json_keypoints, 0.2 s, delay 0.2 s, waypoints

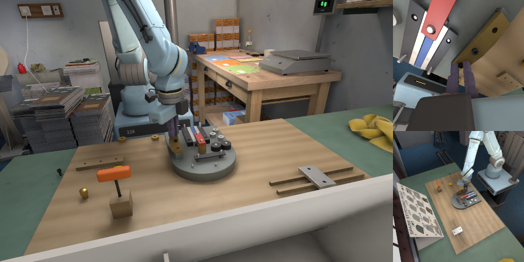R 457 101 75, 0 1 -100, 76 -65 0, 8. Camera 1021 46 349, -88 19 -44, 23 97 -4
{"arm": {"points": [456.6, 100.6, 194.9, 445.8, 110.7, 74.9, 467.3, 92.1, 74.8]}}

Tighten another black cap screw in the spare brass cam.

{"arm": {"points": [459.8, 101.9, 194.8, 460.7, 111.8, 74.8, 459.4, 91.9, 74.8]}}
